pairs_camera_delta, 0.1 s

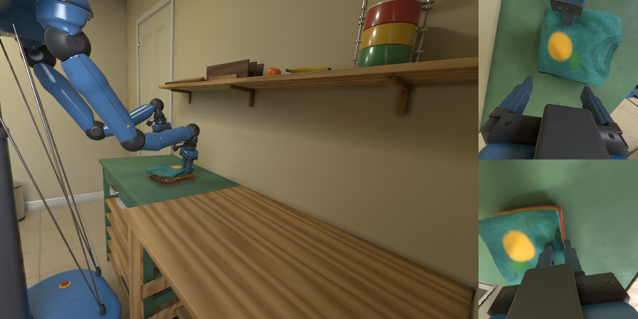R -292 54 1230, -22 91 34, 78 38 -50, 24. L -421 -83 1277, 13 96 26, -57 29 -77, 93. Base. Camera 397, 8 -98 -21

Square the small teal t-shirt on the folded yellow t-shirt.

R: position x=+2 y=+1 z=-1 rotation rx=+0.0 ry=+0.0 rz=+0.1 grip=+5 | L: position x=+0 y=+0 z=+0 | base forward=+0 left=+0 turn_left=+0.0
